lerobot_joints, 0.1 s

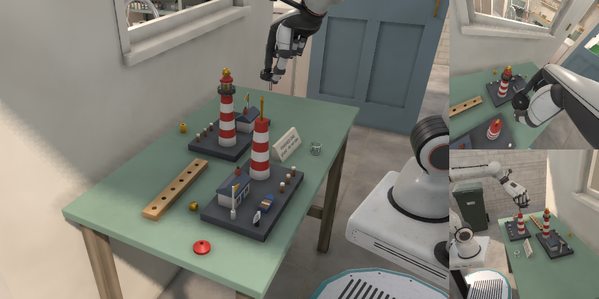R joints -27 -25 116 -55 76 59, 485 109 320, 17 17 -97, 76 -65 2, 33, tips 21 30 176, 21 104 177, 9 64 89, -14 61 80, -31 59 72. Torso joints 410. Base. Camera -68 939 666, 57 -64 -51, -76 -65 -2
{"j1.pos": -26.9, "j2.pos": -24.6, "j3.pos": 116.2, "j4.pos": -54.7, "j5.pos": 75.9, "j6.pos": 59.2, "grip.pos": 24, "thumb_x.pos": 21.4, "thumb_y.pos": 30.4, "thumb_z.pos": 176.5, "index_x.pos": 21.3, "index_y.pos": 104.1, "index_z.pos": 177.5, "middle_x.pos": 9.0, "middle_y.pos": 64.4, "middle_z.pos": 88.7, "ring_x.pos": -14.2, "ring_y.pos": 61.1, "ring_z.pos": 79.7, "little_x.pos": -31.1, "little_y.pos": 59.2, "little_z.pos": 72.4, "t1.pos": 410.1, "forward.pos": 0.0, "left.pos": 0.0, "turn_left.pos": 0.0}

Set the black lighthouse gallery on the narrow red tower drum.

{"j1.pos": -34.0, "j2.pos": -23.4, "j3.pos": 114.1, "j4.pos": -56.2, "j5.pos": 79.5, "j6.pos": 61.2, "grip.pos": 12, "thumb_x.pos": 22.0, "thumb_y.pos": 41.3, "thumb_z.pos": 174.9, "index_x.pos": 22.6, "index_y.pos": 92.2, "index_z.pos": 175.5, "middle_x.pos": 9.0, "middle_y.pos": 64.4, "middle_z.pos": 88.6, "ring_x.pos": -14.3, "ring_y.pos": 61.5, "ring_z.pos": 79.4, "little_x.pos": -30.5, "little_y.pos": 58.9, "little_z.pos": 72.3, "t1.pos": 410.0, "forward.pos": 0.0, "left.pos": -0.1, "turn_left.pos": 0.0}
